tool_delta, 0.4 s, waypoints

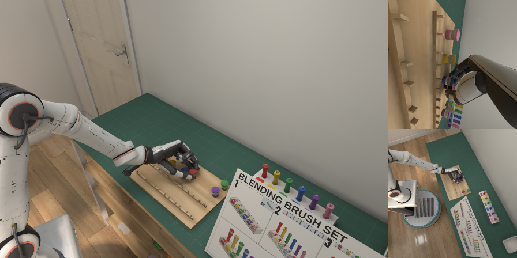R -44 819 765, 76 58 -27, 34 0 94, 21, tips 22 46 176, 34 88 178, 9 90 178, -14 57 87, -30 57 78. Camera 856, -3 62 79, 100 4 0

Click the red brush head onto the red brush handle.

R496501498500500500485t501515496i499493498m500491496r500501494l500501496
